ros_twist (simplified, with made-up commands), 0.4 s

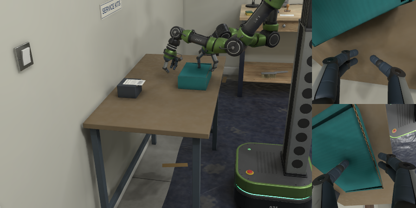R 449 -13 891, 12 13 -98, -95 31 -8, 69, tips 0 -45 145, 12 41 147, -12 41 147. L 661 37 892, 9 -38 -92, 51 81 -29, 27, tips 0 23 146, 12 -22 147, -12 -22 147. Base. Camera 269 1985 1596, 22 -88 -43, -97 -22 -4

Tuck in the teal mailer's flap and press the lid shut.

right_twist: {linear: {x: 0.001, y: -0.001, z: 0.018}, angular: {x: 0.00, y: 0.00, z: 0.00}}
right_gripper: {position: 0.061}
right_thumb: {thumb_x: 0.000, thumb_y: 0.004, thumb_z: 0.000}
right_index: {index_x: 0.000, index_y: 0.000, index_z: 0.000}
right_middle: {middle_x: 0.000, middle_y: 0.000, middle_z: 0.000}
left_twist: {linear: {x: 0.002, y: 0.010, z: 0.001}, angular: {x: -0.02, y: 0.00, z: 0.10}}
left_gripper: {position: 0.028}
left_thumb: {thumb_x: 0.000, thumb_y: 0.000, thumb_z: 0.000}
left_index: {index_x: 0.000, index_y: 0.000, index_z: 0.000}
left_middle: {middle_x: 0.000, middle_y: 0.000, middle_z: 0.000}
cmd_vel: {linear: {x: 0.000, y: 0.000}, angular: {z: 0.000}}
